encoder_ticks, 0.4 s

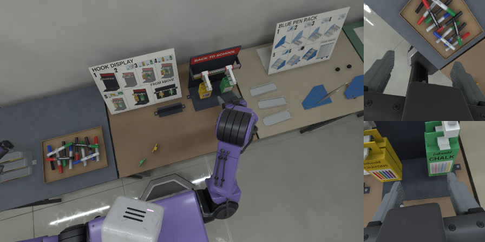R joints 143 9 -39 123 -70 59 15, 500 -471 983, 81 0 -59, 4 -100 5, 72. L joints 171 78 36 103 -12 -146 115, 402 438 1182, 0 0 -100, 57 -82 0, 94. Torso joints 766. Base. Camera 154 -134 1919, 29 -8 -95, -27 -96 0
3671,2154,1607,3445,1247,2714,2215,72,3990,2932,2455,3219,1906,387,3358,94,766,0,0,2048

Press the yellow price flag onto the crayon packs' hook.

3761,1898,1769,3624,1330,2525,2275,72,3992,2934,2454,3222,1907,385,3361,94,767,0,0,2048
